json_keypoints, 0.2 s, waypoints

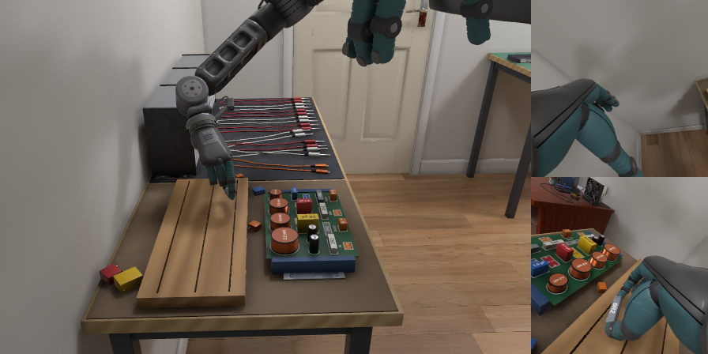R 422 -284 64, -12 16 -98, 14 98 15, 26, tips 15 18 124, 15 74 125, 6 45 63, -10 43 56. L 449 243 459, 0 0 -100, -100 0 0, 96, tips 15 12 123, 21 -106 124, 4 -106 125, -13 -107 122. Base. Camera 702 497 514, -38 -81 -45, -90 43 -1
{"right": {"points": [436.5, -304.0, 181.0, 418.3, -307.0, 60.1, 424.7, -261.5, 67.0], "thumb": [15.0, 17.9, 124.3], "index": [15.4, 73.6, 125.2], "middle": [6.2, 45.2, 62.6], "ring": [-10.0, 43.0, 55.6]}, "left": {"points": [448.6, 242.5, 579.4, 390.5, 242.6, 459.4, 506.5, 242.6, 459.3], "thumb": [15.1, 12.0, 123.1], "index": [21.1, -105.7, 124.2], "middle": [4.0, -106.2, 125.3], "ring": [-12.5, -106.9, 121.5]}, "base": [0.0, 0.0, 0.000]}

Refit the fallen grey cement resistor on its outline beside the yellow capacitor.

{"right": {"points": [456.9, -300.1, 176.5, 420.5, -293.6, 61.3, 427.3, -263.4, 65.1], "thumb": [15.9, 32.3, 121.7], "index": [17.0, 58.7, 122.1], "middle": [6.2, 44.4, 63.1], "ring": [-9.9, 42.6, 56.0]}, "left": {"points": [448.7, 242.5, 579.3, 390.7, 242.5, 459.3, 506.7, 242.5, 459.3]}, "base": [0.1, 0.1, 0.000]}
